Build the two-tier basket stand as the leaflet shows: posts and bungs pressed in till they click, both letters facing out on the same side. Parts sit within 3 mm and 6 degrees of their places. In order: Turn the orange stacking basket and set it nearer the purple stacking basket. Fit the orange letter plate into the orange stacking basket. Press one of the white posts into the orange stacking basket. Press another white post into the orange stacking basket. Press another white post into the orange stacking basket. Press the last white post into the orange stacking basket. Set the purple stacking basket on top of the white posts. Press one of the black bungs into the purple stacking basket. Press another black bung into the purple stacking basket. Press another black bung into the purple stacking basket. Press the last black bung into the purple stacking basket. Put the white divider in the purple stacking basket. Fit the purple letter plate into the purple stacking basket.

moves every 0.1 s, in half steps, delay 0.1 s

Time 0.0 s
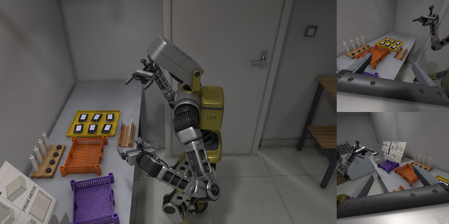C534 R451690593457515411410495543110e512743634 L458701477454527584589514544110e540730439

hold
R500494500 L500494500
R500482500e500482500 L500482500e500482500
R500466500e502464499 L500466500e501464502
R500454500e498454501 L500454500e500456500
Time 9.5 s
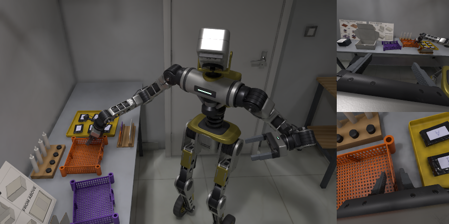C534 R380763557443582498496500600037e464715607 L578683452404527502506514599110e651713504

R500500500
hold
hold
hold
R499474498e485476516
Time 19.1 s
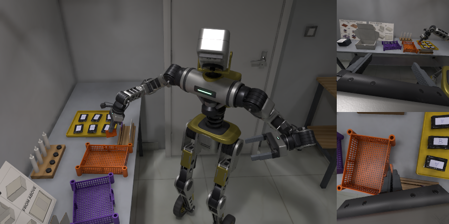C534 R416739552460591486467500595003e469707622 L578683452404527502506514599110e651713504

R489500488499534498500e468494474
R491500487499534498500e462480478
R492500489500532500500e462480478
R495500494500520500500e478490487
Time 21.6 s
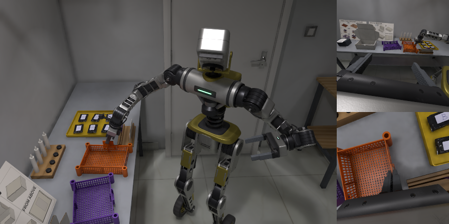C534 R412752543458591501504501600003e458707610 L578683452404527502506514599110e651713504

R500504500
hold
hold
hold
R500480500
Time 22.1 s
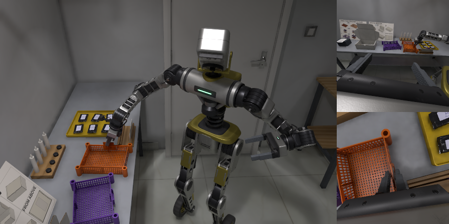C534 R412754543458591501504500600015e459708610 L578683452404527502506514599110e651713504

R499460496500498500522
R492446479500492503500
R482442459500488507508
R476444443500482510500e461478464
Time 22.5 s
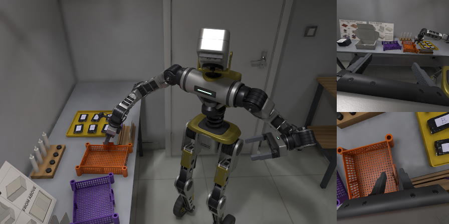C534 R412747541457590500501501600037e456706609 L578683452404527502506514599110e651713504

R474450440500480510500e462474461
R477460448500484507500
R483472460499488506500
R492486479
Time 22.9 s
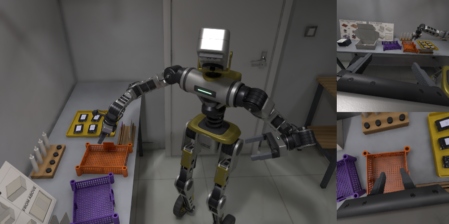C534 R406736529451587494488500599040e449702601 L578683452404527502506514599110e651713504

hold
R500500500500498500500
hold
hold
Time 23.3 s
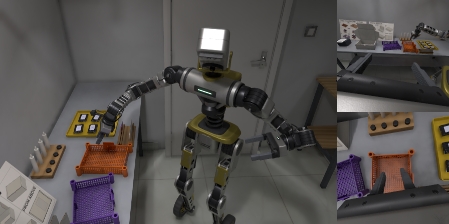C534 R405734526450586492485500599040e448702599 L578683452404527502506514599110e651713504

hold
B500500496
B500500489
B500500482
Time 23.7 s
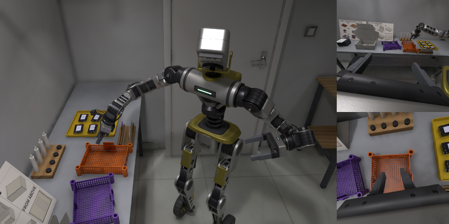C534 R405734527450586493485500599040e448702599 L577683452404527503507514599110e650713504

B500500475
R498500501 B500500468
B500500461
R500500503 L498500501 B500500455
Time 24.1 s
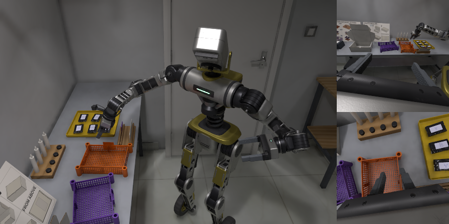C534 R403734540450586497494500600040e452702607 L568683450404527511515514598110e646713497

B500500448
B500500443
L499500498 B500500438
B500500433
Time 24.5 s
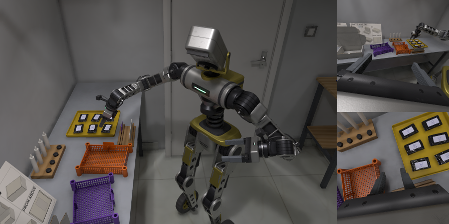C534 R404734566450586505510500599040e462702624 L551683450407527526531514594110e637713484

B500500429
R501500502500502500500 B500500426
B500500423
B500500420
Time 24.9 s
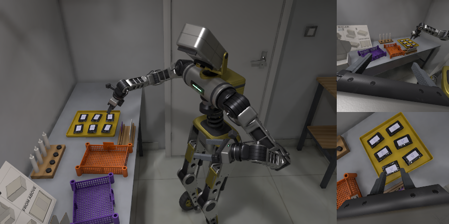C534 R411734601452586516533500594040e480702643 L528683454416527546551514585110e620713468

B500500419
B500500418
B500500418
B500500418
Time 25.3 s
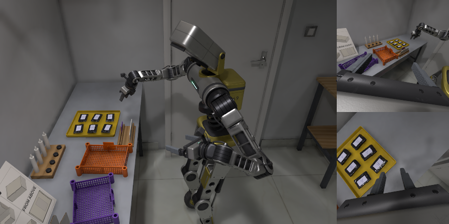C534 R427734636458586528555500583040e504702660 L505683465430527566571514569110e597713456

B500500420
B500500422
B500500424
B500500426
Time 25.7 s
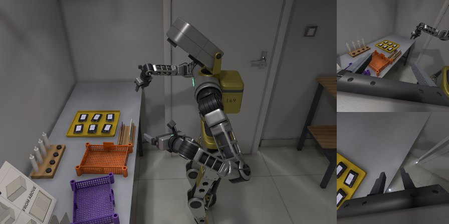C534 R452734666466586537574500567040e533702670 L485683481448527581586514550110e572713450

B500500430
B500500435
B500500440
B500500445
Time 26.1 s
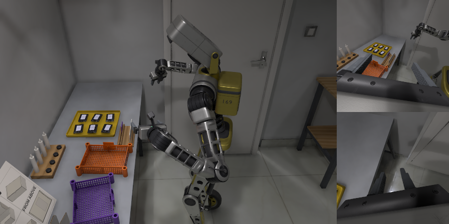C534 R478734686475586543587500550040e559702673 L472683498466527590594514531110e549713449

B500500450
R497500500 B500500457
B500500464
L502500499 B500500470
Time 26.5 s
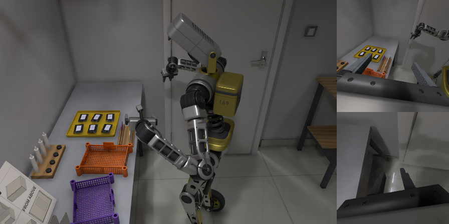C534 R498734696481586547593500537040e577702671 L465683512480527594598514517110e533713452

B500500477
B500500484
R497500500 B500500492
L499500498 B503500498
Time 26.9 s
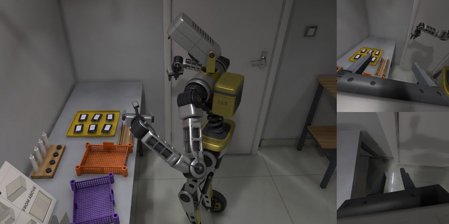C534 R507734700484586548595500531040e585702670 L462683518486527595598514511110e526713454

R499500498500498500500 B513500500
B526500500
R497502502 B539500500
L497502502 B549500500
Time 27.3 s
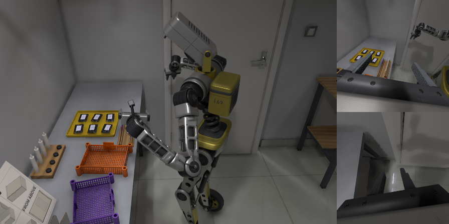C534 R500734703484586548595500532040e581702672 L456683521486527595598515511110e521713457

B556500500
B560500500
B561500501
B558500501
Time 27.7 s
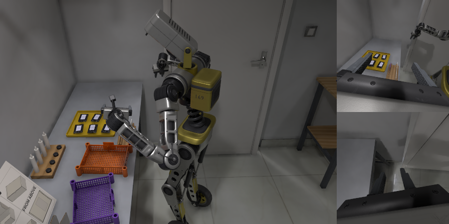C534 R477734715484586548595500532040e560702683 L433683532486527595598514511110e500713468

B552500500
B543500500
B532500500
B520500500
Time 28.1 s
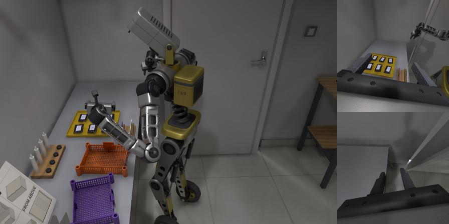C534 R457734724484587548595500532040e538702693 L413684542486527595598514511110e479713478

hold
B500500504
B499500511
B500500518
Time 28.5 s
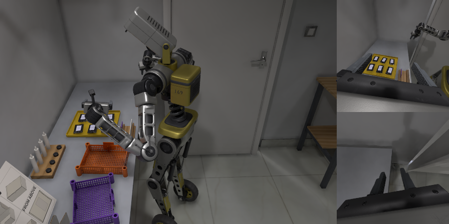C534 R454734725483586547595500533040e533702696 L411683542485527595598514511110e475713480

B501500525
B501500532
R499500498 L502500499 B500500539
B500500545
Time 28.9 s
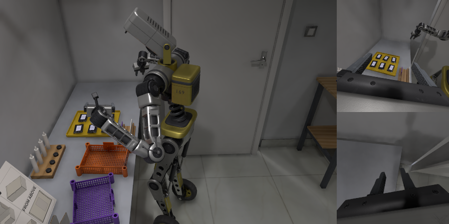C534 R441734720480586546591500541040e525702697 L414683534477527593597514520110e482713478

B500500550
B500500556
B500500561
R499498498 L500500497 B500500566
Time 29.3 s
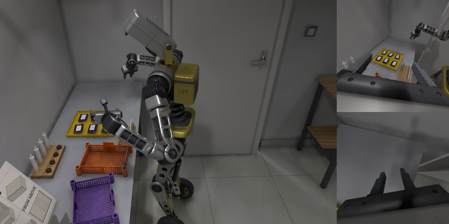C534 R419734708472586542584500555040e506702699 L423683520462527588592514535110e498713476

B500500570
B500500573
B500500576
B500500579
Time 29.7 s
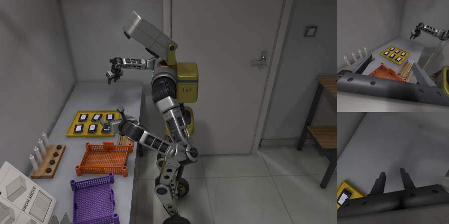C534 R393734685464586535570500572040e480702696 L438683503444527578583514555110e520713476

B500500581
B500500582
B500500582
B500500582
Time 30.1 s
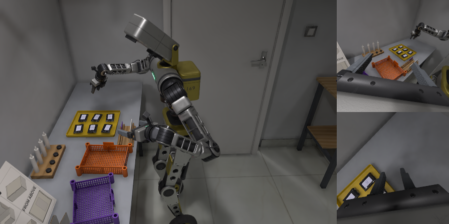C534 R370734653456586525550500587040e452702685 L459683488426527561566514573110e545713482

B500500582
R499500498 B500500581
B500500579
R500500500 B500500576
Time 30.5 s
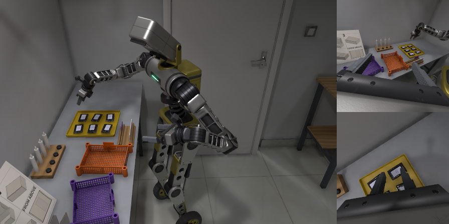C534 R356734616452586513526500596040e427703668 L483683479413527541546514588110e568713495

B500500572
B500500569
B500500565
R501500502 B500500561
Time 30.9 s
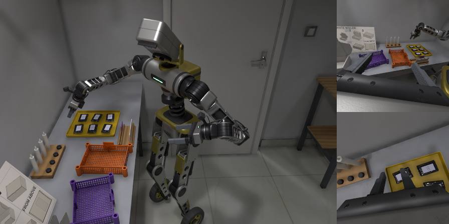C534 R351734582450586502505500600040e409703648 L506683476406527521525514596110e586713511

L498500501 B500500555
B500500550
R498500501 B500500544
B500500537
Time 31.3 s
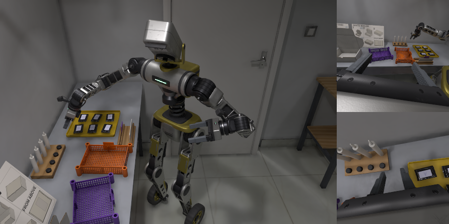C534 R353734557450586494488500599040e399702630 L523683477404527505509514599110e596713526

B500500530
B500500524
B500500517
R500500503 L497500500 B500500510
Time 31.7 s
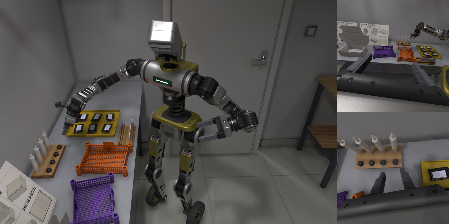C534 R355734543451586490479500598040e394702619 L532683479404527497501514599110e601713535

hold
hold
R481500504498492504506
R461502508498484507510
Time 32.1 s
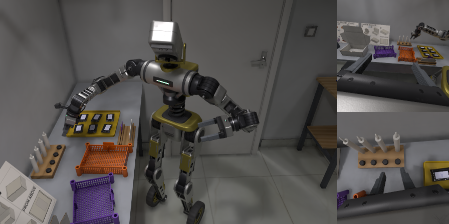C534 R355734542451586488477500597043e394702618 L532683479404527496500514599110e602713536

R448504513497480510500
R442504515494476512500
R439502515494474512500
R441502514495474514500
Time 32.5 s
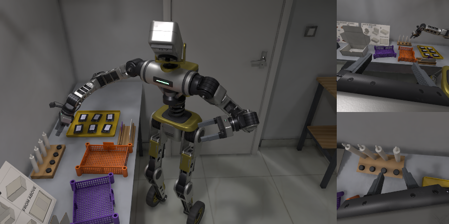C534 R343735545447582477461501592050e393697625 L532683479404527496500514599110e602713536

R447502512497476512500
R458500511496482508500
R476500505496490505500
R491500501
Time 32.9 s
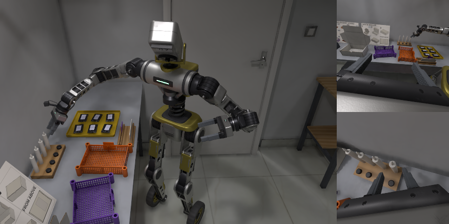C534 R333735548446577466447500585050e393691631 L532683479404527496500514599110e602713536

hold
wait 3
R502500499
R503502498
R502502499
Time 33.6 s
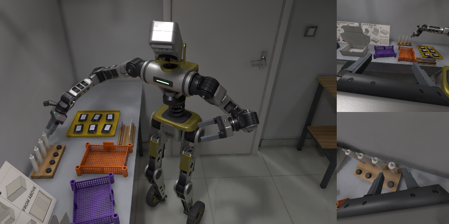C534 R332735547445576466447500585050e393691632 L532683479404527496500514599110e602713536

hold
hold
R488518494
R479536488
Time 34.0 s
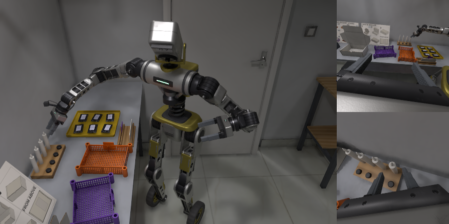C534 R332736547445576466447500585050e393691631 L533683479404527496500514599110e602713536

R475546483
R473548483
R474546484
R478540487
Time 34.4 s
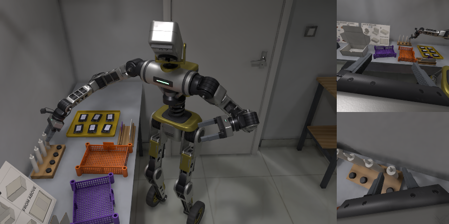C534 R326746544446577466447500585050e394698625 L532683479404527496500514599110e602713536

R487524492
hold
hold
R500500500502500499460
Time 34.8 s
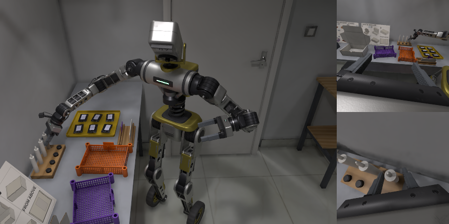C534 R324750542446576466447500585050e394701621 L532683479404527496500514599110e602713536

R500500500502500499460
R500500500500500500464
hold
hold
R500500500
